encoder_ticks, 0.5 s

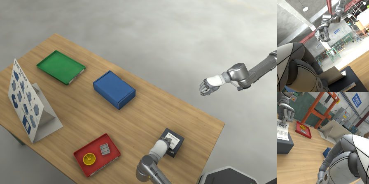R joints 23 73 -59 127 9 -25 55, 534 -217 1003, 27 22 -94, 72 60 34, 0, tips 18 43 122, 20 56 123, 7 47 74, -11 45 65. L joints 35 36 -35 70 129 -71 -92, 593 120 906, -5 -66 -75, 7 74 -67, 0, tips 19 -44 122, 20 -56 123, 7 -47 75, -11 -44 67. Torso joints 853. Base. Camera 535 648 2052, 25 -53 -81, -88 -48 4
2314,2873,1381,3497,2148,1764,2676,0,18,43,122,20,56,123,7,47,74,-11,45,65,2446,2461,1649,2840,3516,1236,998,0,19,-44,122,20,-56,123,7,-47,75,-11,-44,67,853,0,0,2048

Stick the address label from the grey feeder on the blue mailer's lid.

2314,2873,1381,3496,2148,1765,2676,0,18,44,121,21,53,122,7,47,74,-11,45,65,2454,2482,1630,2908,3532,1282,1042,0,19,-54,118,22,-47,118,7,-48,73,-11,-44,65,853,0,0,2048
